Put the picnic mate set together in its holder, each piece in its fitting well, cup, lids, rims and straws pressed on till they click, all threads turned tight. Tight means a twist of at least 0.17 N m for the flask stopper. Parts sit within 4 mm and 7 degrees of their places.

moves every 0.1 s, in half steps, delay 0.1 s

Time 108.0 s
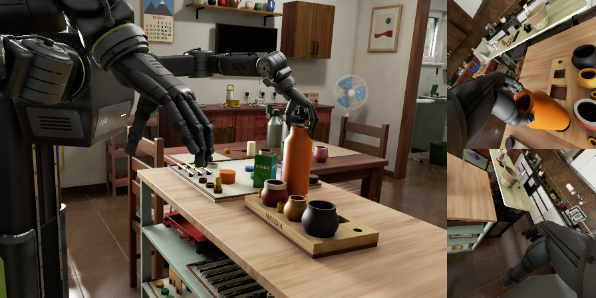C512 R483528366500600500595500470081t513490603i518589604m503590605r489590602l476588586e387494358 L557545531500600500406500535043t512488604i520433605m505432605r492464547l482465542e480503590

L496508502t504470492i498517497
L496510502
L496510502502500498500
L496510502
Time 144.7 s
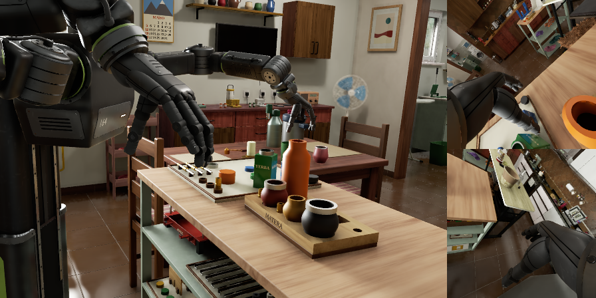C512 R483528366500600500595500470081t513490603i518589604m503590605r489590602l476588586e387495358 L562550556500600499411500454077t513506605i520416605m505415605r492466555l482468550e479501591

L433536637500462500500
L427536633500464500500
L421538630500464500500
L416538626500464502500
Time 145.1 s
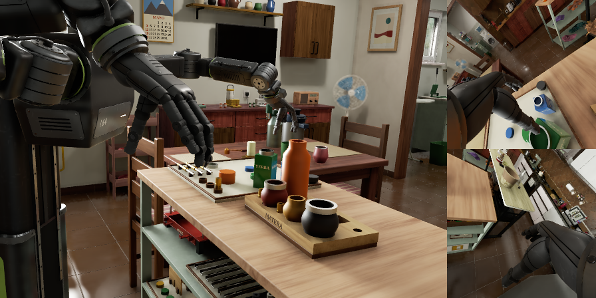C512 R483528366500600500595500470081t513490603i518589604m503590605r489590602l476588586e387495358 L552556580501600499424500436077t513506605i520416605m505415605r492466555l482468550e464506601

L410540621502466502500
L404540617502466502500
L399540610502466500500
L395540608500466500500
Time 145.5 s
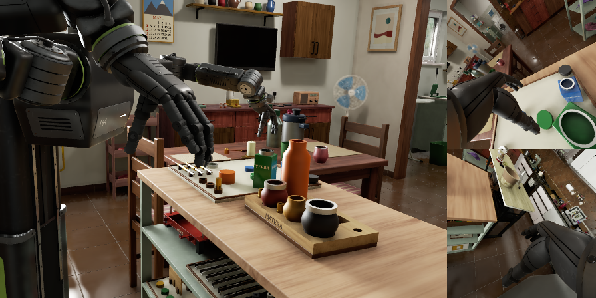C512 R483528366500600500595500470081t513490603i518589604m503590605r489590602l476588586e387495358 L538562598500600500436500423077t513506605i520416605m505415605r492466555l482468550e450510606

L391542604500466500500
L388544599500468500500
L386544595500468500500e403520504
L382546591500468500500
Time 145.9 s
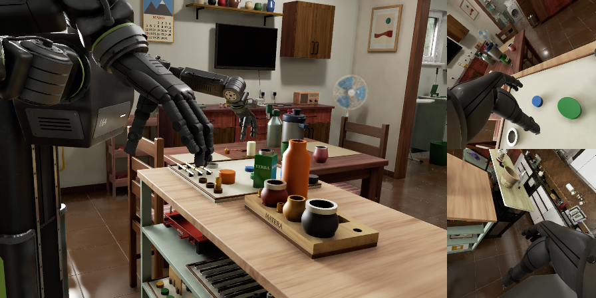C512 R483528366500600500595500470081t513490603i518589604m503590605r489590602l476588586e387495358 L522569614500600500451500413077t513506605i520416605m505415605r492466555l482468550e435512608

L381550585500470500500
L379556581500470502500
L386564571502474502500
L399572562502476502500e441508491
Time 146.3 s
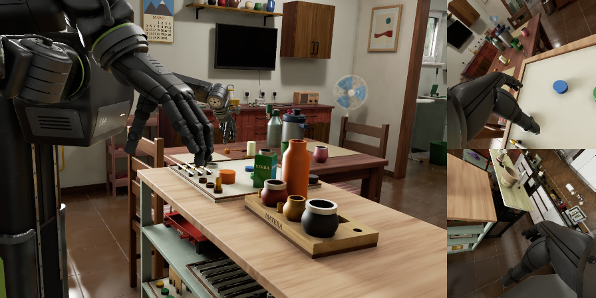C512 R483528366500600500595500470081t513490603i518589604m503590605r489590602l476588586e387495358 L507576626501600499464500407077t513506605i520416605m505415605r492466555l482468550e424514608

L426576544502484500500e464512493
L454574526500490500500
L477556512
L492536503
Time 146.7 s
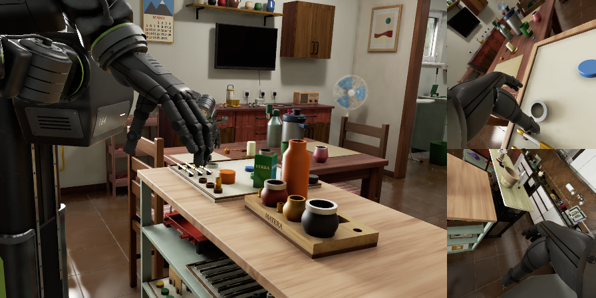C512 R482528366500600500595500470081t513490603i518589604m503590605r489590602l476588586e387495358 L494587634500600500473500404077t513506605i520416605m505415605r492466555l482468550e417516607

L496518500500498500500
hold
hold
hold
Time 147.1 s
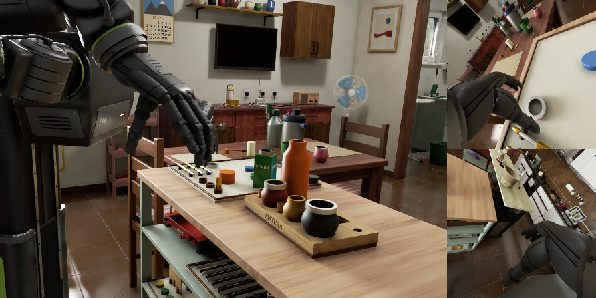C512 R483528366500600500595500470081t513490603i518589604m503590605r489590602l476588586e387495358 L493592635500600500475500403077t513506605i520416605m505415605r492466555l482468550e418516607

L500500500
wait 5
L500498498
L500498496
hold
hold
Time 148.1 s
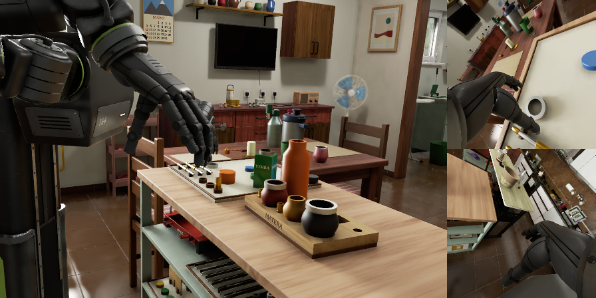C512 R483528366500600500595500470081t513490603i518589604m503590605r489590602l476588586e387495358 L493592634500600500475500403077t513506605i520416605m505415605r492466555l482468550e418516607

hold
L498500500
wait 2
L498518500t500496500i500505500m500505500
L498536502
L498552502i500505500m500505500
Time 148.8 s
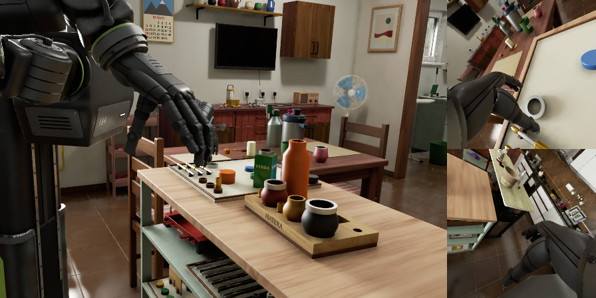C512 R482528366500600500595500470081t513490603i518589604m503590605r489590602l476588586e387495358 L493593634500600500475500403073t513504605i520419605m505418605r492466555l482468550e418516607

L500554502t500497499i500505500m500505500e538490505
L500544500t500497500i500505500m500505500e538488505
L498532500t500496500i500505500m500505500e534484505
L498518500500502500500t500495500i500505500m500505500e526484504
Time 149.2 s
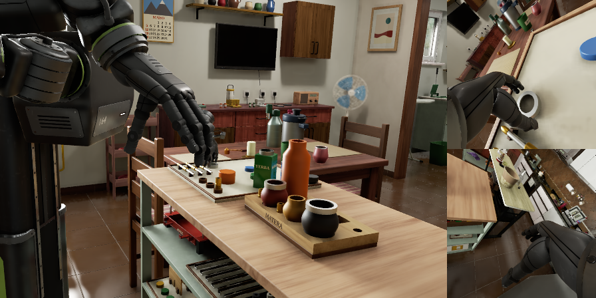C512 R483528366500600500595500470081t513490603i518589604m503590605r489590602l476588586e387494358 L493601635500600500475500403062t513499605i520425605m505424605r492466555l482468550e423515608

Li500505500m500505500
Lt500496500i500505500m500505500
L500500498500502500500t500496500i500505500m500505500
Lt500496500i500505500m500505500e504494500
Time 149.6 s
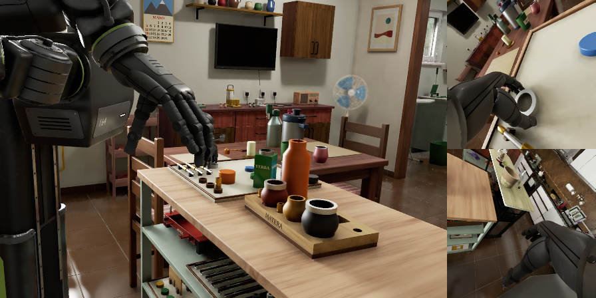C512 R483528366500600500595500470081t513490603i518589604m503590605r489590602l476588586e387495358 L493602635500600500474500403052t513495605i520431605m505430605r492466555l482468550e426513608

L500500498500502500500t500496500i500505500m500505500
L498500500500502500500t500501500i501500500m500505500
Li500499500m500505500
L498500500500502500500t500496500i500502500m500501500
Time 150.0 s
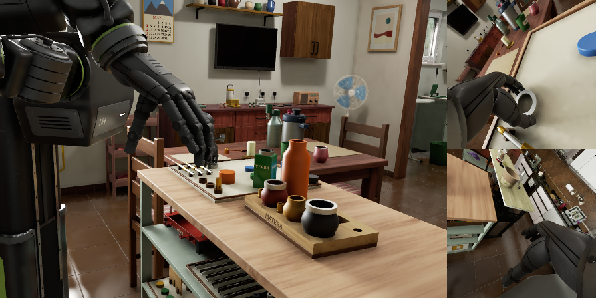C512 R483528366500600500595500470081t513490603i518589604m503590605r489590602l476588586e387495358 L493602635500600500473500404048t513494605i520433605m505434605r492466555l482468550e427512608

L498496500500502500500t501487499i499506499m500503499r500500499l500499499
L500480498t501480498i499509499m500506498r500500497l500500498
L507458493500504500500t501480498i499509499m500508498l501500498
L524438474500510500500t501480498i499511499m500509498l501500498
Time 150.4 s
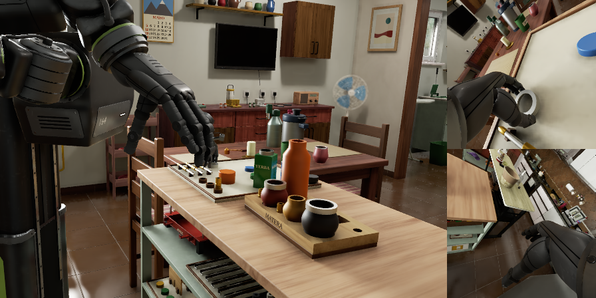C512 R483528366500600500595500470081t513490603i518589604m503590605r489590602l476588586e387495358 L493601635500600500472500404045t513492604i520434605m505435605r492466553l482467548e426512608

L546426450498516500500m500510498r500500498l501500498
L568422427498524500500t501481497r500500498l500500498
L581422410496528500500i499511498r500500498l500500498
L588424401496532500500
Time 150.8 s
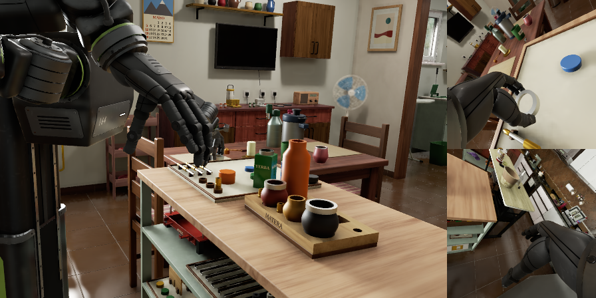C512 R482528366500600500595500470081t513490603i518589604m503590605r489590602l476588586e387495358 L502589626500600499462499407044t513492605i520434606m505435605r492467551l483467546e425511608

L589426395496534498500t501480497m500509498r500500498l500500498
L585428390494534498500
L583430388494534500500
L579432386494534500500r500499499l500499499
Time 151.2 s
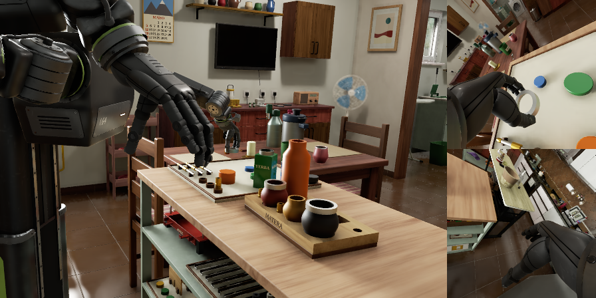C512 R483528366500600500595500470081t513490603i518589604m503590605r489590602l476588586e387495358 L515578609500600497447497415044t512492605i520435605m505435605r492467549l482467544e432510609

L578432384496534500500
L574432382496536500500
L572432379496536500500
L566434375494536500500r499499499l500499499
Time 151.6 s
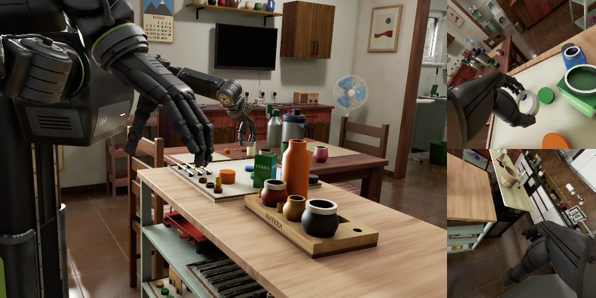C512 R483528366500600500595500470081t513490603i518589604m503590605r489590602l476588586e387495358 L527568592499600495432496427044t512492604i520435605m505435605r492466548l482466543e443510608

L562434373494536500500
L559434370494536500500
L557436370494536502500
Re502500500 L553438368496536502500e589476465
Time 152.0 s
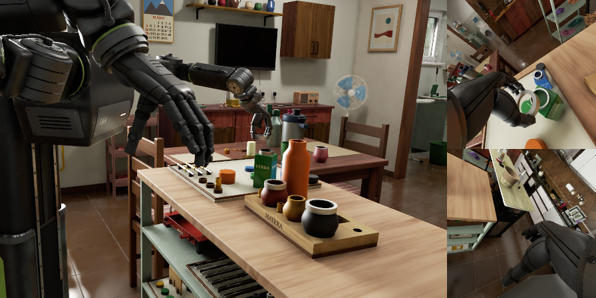C512 R483528366500600500595500470081t513490603i518589604m503590605r489590602l476588586e387495358 L535559574498600493421494439044t512492604i520435605m505435605r491465547l482465543e452509605

L549438365496536502500r500499499e592470459
L543440363496536502500e588460455
L539440363494536502500e587448447
L535444358494538502500e583436440
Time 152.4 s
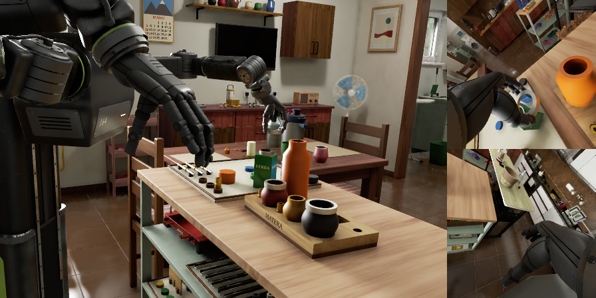C512 R483528366500600500595500470081t513490603i518589604m503590605r489590602l476588586e387495358 L544549551495599491410491457044t512492604i520435605m505435605r491464547l482465543e469503598

L531446358496538502500e578420432
L528450356496536502500e575412422
L524456355496536502500e571426417
L520462353496536502500e567442415
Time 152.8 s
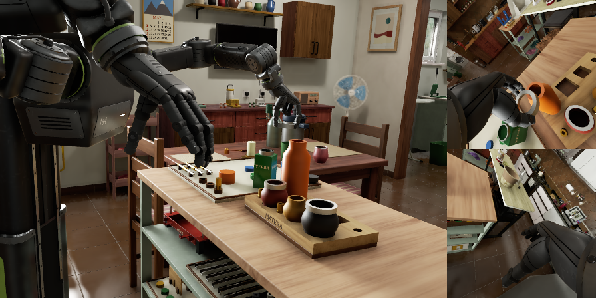C512 R483528366500600500595500470081t513490603i518589604m503590605r489590602l476588586e387495358 L548543532492599490404490473044t512492604i520435605m505435605r491464547l482465542e478494590

L516472351496536502500e567462411
L512490348496536502500e566478409
L508510350496536502500e564492407
L503546366496532504500e561516415
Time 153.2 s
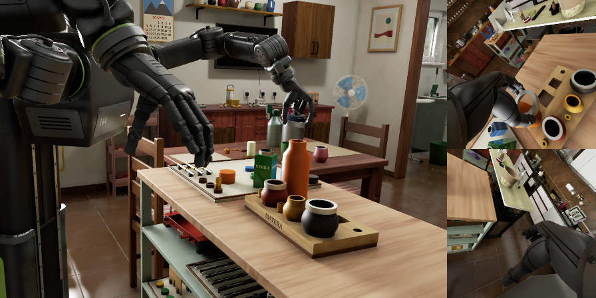C512 R483528366500600500595500470081t513490603i518589604m503590605r489590602l476588586e387495358 L551539509489599491401488492044t512492604i520435605m505435605r491464547l482465542e489487577

L499578386496528502500e556540424
L497612417496520502500
L496634446498514500500
L496642472498508500500
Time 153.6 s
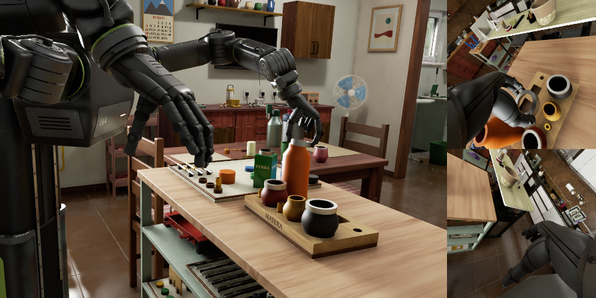C512 R483528366500600500595500470081t513490603i518589604m503590605r489590602l476588586e387495358 L551550492486599491401486506044t512492604i520435605m505435605r491464547l482465542e497490564

L497640488e522568476
L496622496
L498598500
L496566502
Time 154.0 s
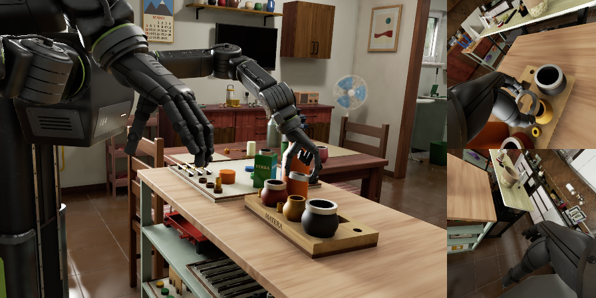C512 R483528366500600500595500470081t513490603i518589604m503590605r489590602l476588586e387495358 L551571489485599491401486509044t512492604i520435605m505435605r491464547l482465542e501500560

L498540504
L498520504
hold
hold
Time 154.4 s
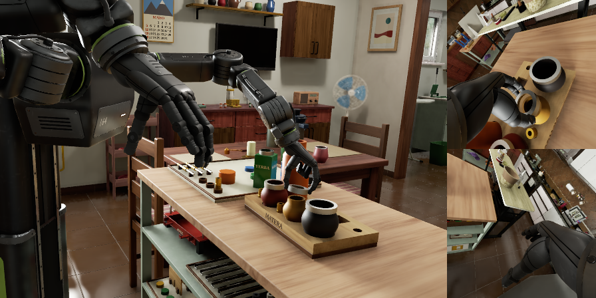C512 R483528366500600500595500470081t513490603i518589604m503590605r489590602l476588586e387495358 L551577489486599491401486509044t512492604i520435605m505435605r491464547l482465542e502505559

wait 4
L498498504
hold
hold
L498500504
L500502506
L500506506
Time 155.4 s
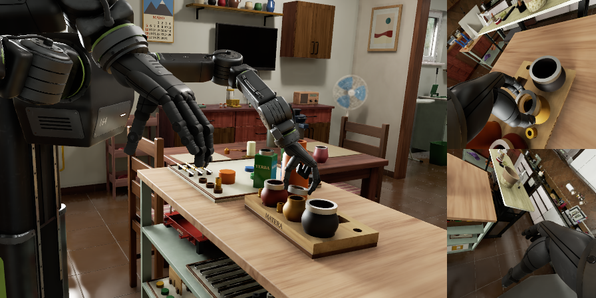C512 R483528366500600500595500470081t513490603i518589604m503590605r489590602l476588586e387495358 L551578489486599491401487509044t512492604i520435605m505435605r491464547l482465542e502505559

L500510506500502500500
L500512504
L500514504
L498512502
